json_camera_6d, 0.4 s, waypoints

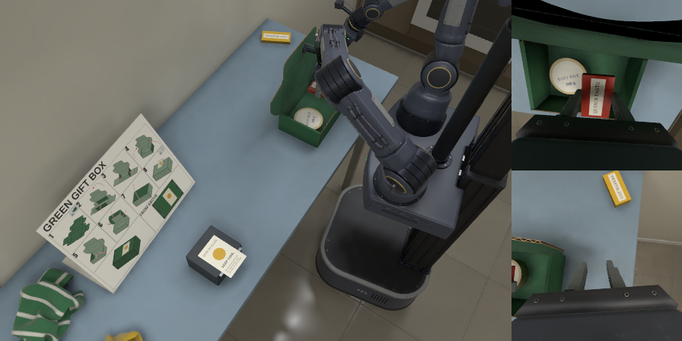R 286 -452 1648, -41 34 85, 38 -78 49, 36. L 226 -281 1550, 0 54 84, 49 -74 47, 54. Base. Camera 1284, 0 -53 -85
{"right": {"position": [0.286, -0.452, 1.648], "rotation": [-0.831, -0.522, -0.192, 0.379, -0.784, 0.492], "gripper": 0.036}, "left": {"position": [0.226, -0.281, 1.550], "rotation": [-0.872, -0.413, 0.261, 0.489, -0.736, 0.469], "gripper": 0.054}, "base": [0.000, 0.000, 0.000]}

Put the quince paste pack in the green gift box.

{"right": {"position": [0.286, -0.452, 1.648], "rotation": [-0.831, -0.522, -0.192, 0.379, -0.784, 0.492], "gripper": 0.036}, "left": {"position": [0.235, -0.299, 1.561], "rotation": [-0.848, -0.451, 0.279, 0.530, -0.719, 0.448], "gripper": 0.047}, "base": [0.000, 0.000, 0.000]}
